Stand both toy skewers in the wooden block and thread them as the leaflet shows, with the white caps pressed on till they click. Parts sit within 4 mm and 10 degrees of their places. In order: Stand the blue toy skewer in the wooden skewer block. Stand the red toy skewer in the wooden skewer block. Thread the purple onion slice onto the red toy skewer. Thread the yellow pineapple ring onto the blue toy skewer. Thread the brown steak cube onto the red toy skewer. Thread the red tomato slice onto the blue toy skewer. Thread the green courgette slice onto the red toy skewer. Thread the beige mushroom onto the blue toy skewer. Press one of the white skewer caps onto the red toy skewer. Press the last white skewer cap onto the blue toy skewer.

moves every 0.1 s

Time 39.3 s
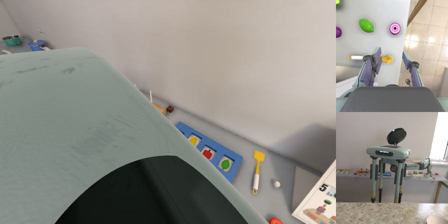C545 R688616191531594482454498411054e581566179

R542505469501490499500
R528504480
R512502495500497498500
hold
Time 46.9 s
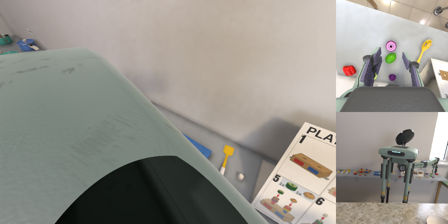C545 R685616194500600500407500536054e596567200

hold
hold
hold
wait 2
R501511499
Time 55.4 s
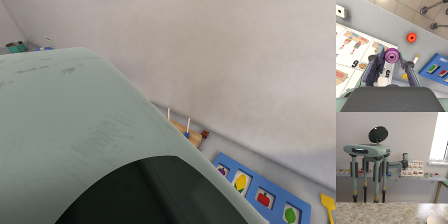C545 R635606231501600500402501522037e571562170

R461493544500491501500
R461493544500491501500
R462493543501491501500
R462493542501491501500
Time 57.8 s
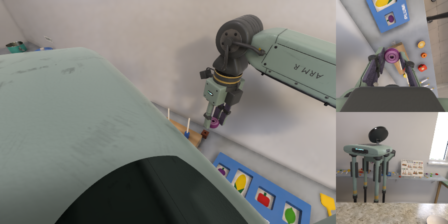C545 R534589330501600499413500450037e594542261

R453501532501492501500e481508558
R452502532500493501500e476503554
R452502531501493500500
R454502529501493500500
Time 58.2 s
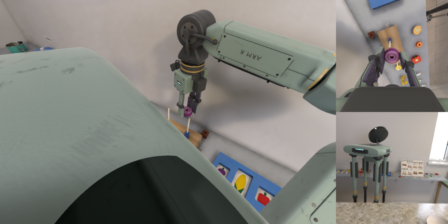C545 R514590343500600499419500441037e584543283

R462502524501494500500
R473502517501496500500
R486501509
R495501504
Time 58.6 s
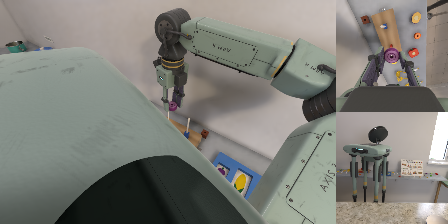C545 R504590349501600500422500437037e575542294

hold
hold
hold
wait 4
R497502504
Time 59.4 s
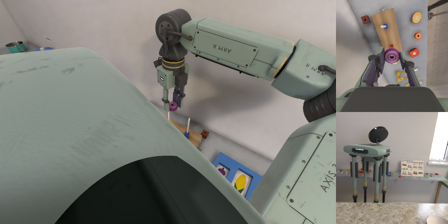C545 R504591349500600500422500437037e575542294

R494504508
R492505509
R493505509500500501500
R496506506
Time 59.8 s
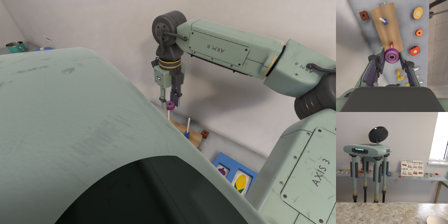C545 R502592353500600500422500437037e572543297

R498506503
R499505501
R500504500
R500505500
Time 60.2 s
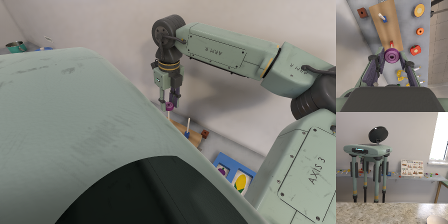C545 R501594353500600500422500437037e572544298

R500505500
R500505500
R500504500
R500503500
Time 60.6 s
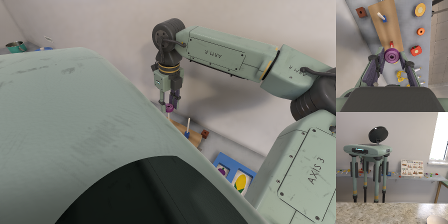C545 R501596353499600500422500437037e573545298

hold
hold
hold
R501510500
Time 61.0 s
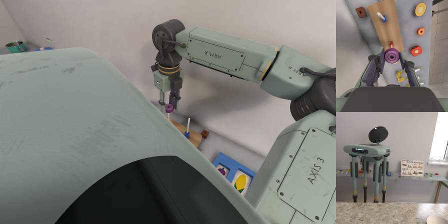C545 R501597353499600500422500437037e573545299

R500521500
R500529500
R500529500
R500528499
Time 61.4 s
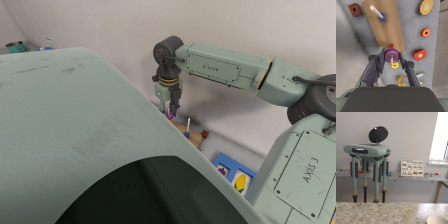C545 R501608353500600500422500437037e574549300

R500525500
R500519500
R500513500
R500506500
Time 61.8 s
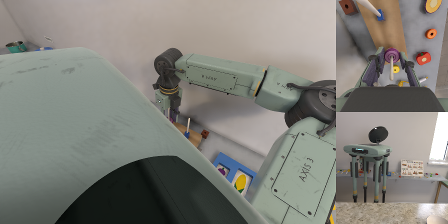C545 R501616353500600500422500437037e575553300

hold
hold
R500500500500500500518
hold
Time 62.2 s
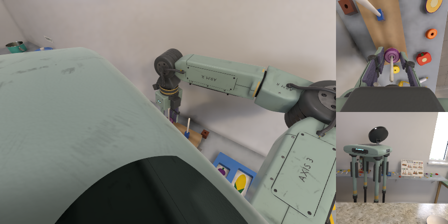C545 R501616353500600500422500437042e575553300

hold
hold
hold
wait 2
R500499500
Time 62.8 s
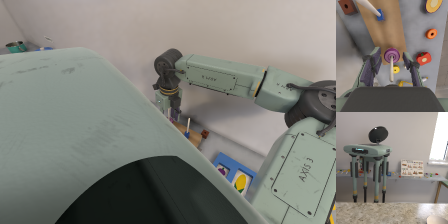C545 R501616353500600500422500437056e575553300

R500494500
R500486500
R498482503
R495486509500502500500
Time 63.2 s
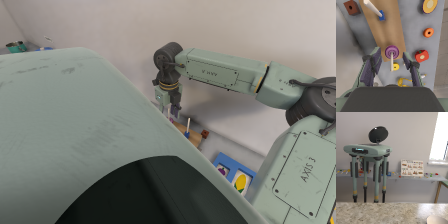C545 R501610354499600500422500437056e574551300

R487494520500505500500
R478501531500508500500
R469509536500510500500
R463518533500512500500
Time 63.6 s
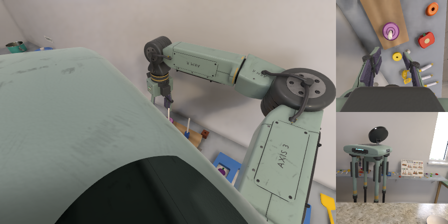C545 R491612366499600499415499447056e564551309

R464524525500513500500
R472524516501511500500
R483517508501507500500
R493508503
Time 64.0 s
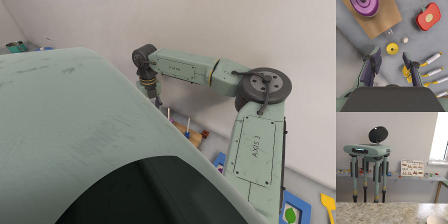C545 R481620372500600499409499459056e553555317

R498502501501501500500
hold
hold
hold
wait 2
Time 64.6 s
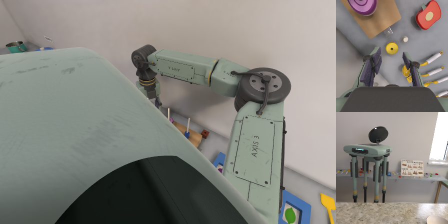C545 R481620372500600500409500459056e552555317

R500512500
R500525500
R500531500
R500528501
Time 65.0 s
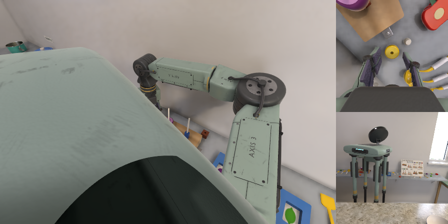C545 R481629372500600500409500459056e553559318

R500521500
R500514500
R500508500
hold
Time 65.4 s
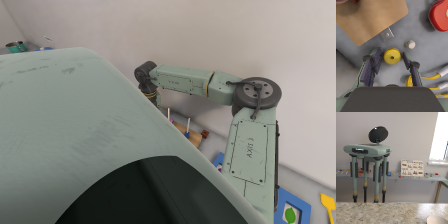C545 R481635372500600500409500459056e553562319

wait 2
R500499500500500500460
R500499500500500500460
R500500500500500500460
R500500500500500500460
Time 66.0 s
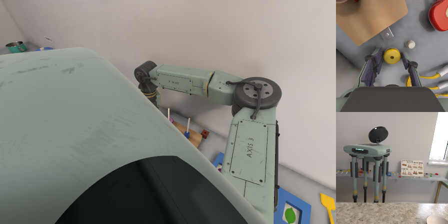C545 R481634373500600500409500459045e553562319

R500500500500500500460
R500500500500500500490
R500500500500500500490
R500500500500500500490
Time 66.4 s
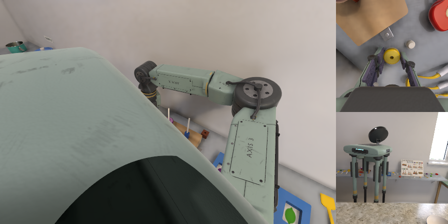C545 R481635373500600500409500459040e553562319

hold
hold
R500493500
R500481500
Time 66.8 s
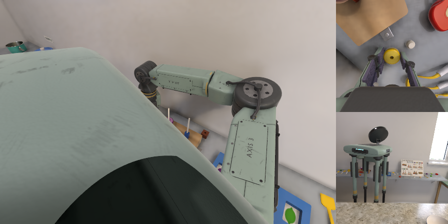C545 R481634372500600500409500459039e553562319

R501471500500499500500
R502469499500497500500
R505465498500489500500
R510457496500479500500
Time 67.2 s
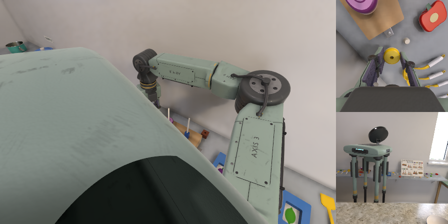C545 R482621372500600500412500453039e554556317

R515450493500471500500
R519450490500467499500
R523454487499466499500
R527457484499466499500
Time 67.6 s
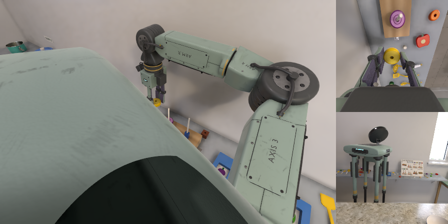C545 R489601368500600501440501420039e559549311

R534463478499466500500e527496480
R540471473499468500500
R545481469499468500500
R547491467499467499500
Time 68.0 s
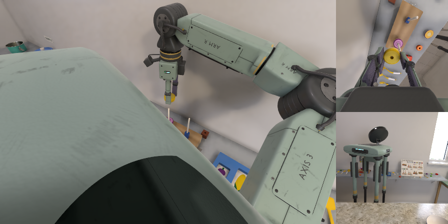C545 R505588358499600501483501401039e572548301

R545500468499467499500
R543505470499467499500e534510465
R534507475499471500500e526504467
R524507482499477500500e518504476
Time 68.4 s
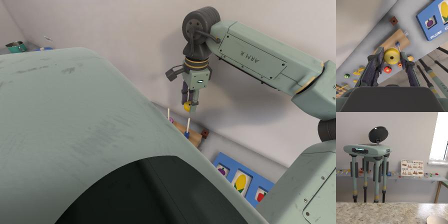C545 R521589346500600501527501404039e586552287

R515505489499484500500
R506503495
hold
hold
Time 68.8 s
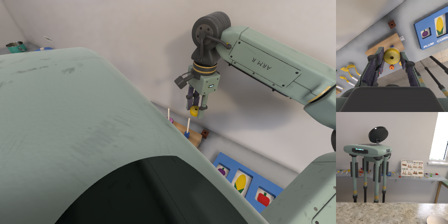C545 R525591343500600500541500409039e589553283

hold
hold
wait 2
R496502498
R491504496
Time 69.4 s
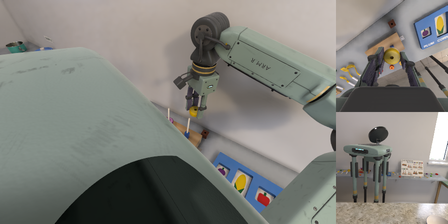C545 R524591342500600500540500408039e589553283

R489506495500499499500
R489506495
R493506496500500500500
R496505498
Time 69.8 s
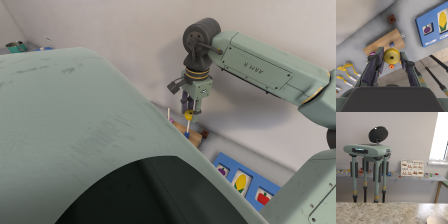C545 R520594341501600500541500409039e588553285

R499505499
R499505500
R500505500
R500505500
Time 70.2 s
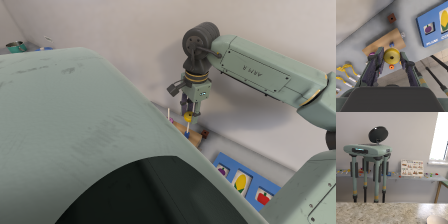C545 R520596341500600500541500409039e588554285

R500505500
R500504500
R500503500
hold
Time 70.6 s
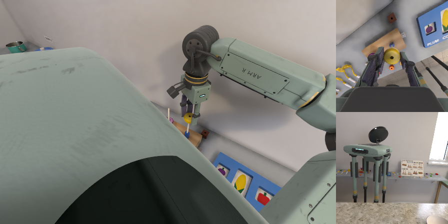C545 R520597341500600500541500409039e588555285

hold
hold
R500510500
R500521500
R501528500
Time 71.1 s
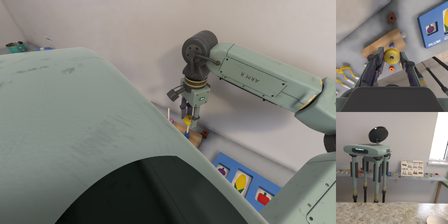C545 R520601341500600500541500409039e589557285

R500529501
R500528500
R500525500
R501519500
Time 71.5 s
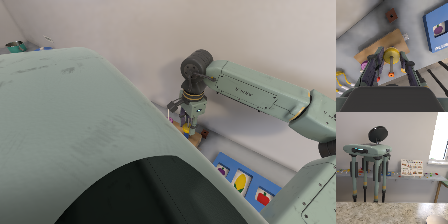C545 R520613341500600500541500409039e590563285

R500513500
R500506500
hold
hold
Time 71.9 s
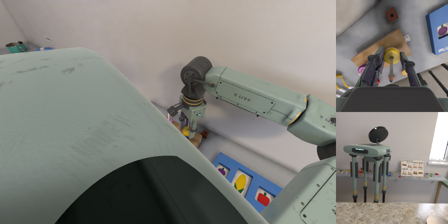C545 R520616341500600500541500409039e591564285

hold
R500501500500500500516
hold
R500500500
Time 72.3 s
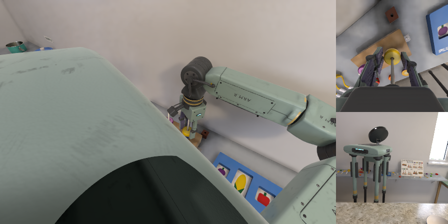C545 R520616341500600500541500409049e591564285

hold
hold
hold
hold
hold
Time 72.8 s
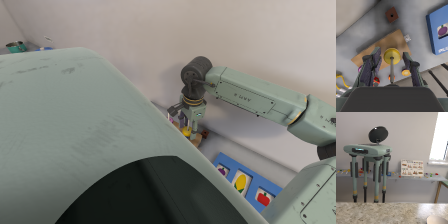C545 R520616341500600500541500409055e591564285

R500494500
R500484500
R502480502501498499500
R505484505501495499500
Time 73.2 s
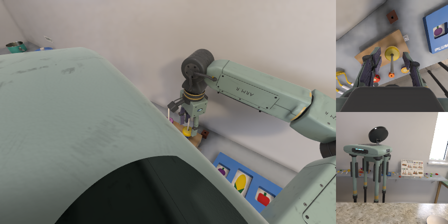C545 R521610341501600501542500409055e590562285

R511490510502490498500
R518496514504486497500
R523502515505483495500
R525508513505481495500
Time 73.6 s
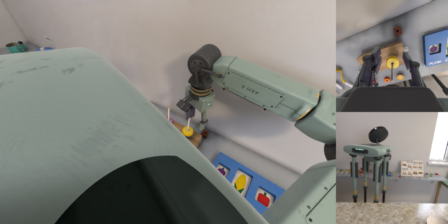C545 R528609347505600506560502420055e591562283

R526514511503480495500
R527520507502480496500
R524521504501482497500
R519519500500486498500
